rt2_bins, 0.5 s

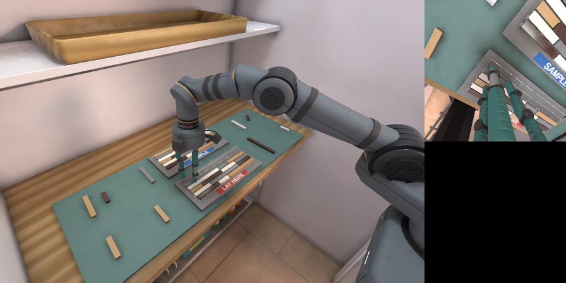R 659 140 67, -6 4 -100, 98 -18 -7, 38. Camera 256 472 612, 54 -58 -61, -71 -70 4

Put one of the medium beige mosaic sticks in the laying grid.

0 123 156 129 126 126 55 179
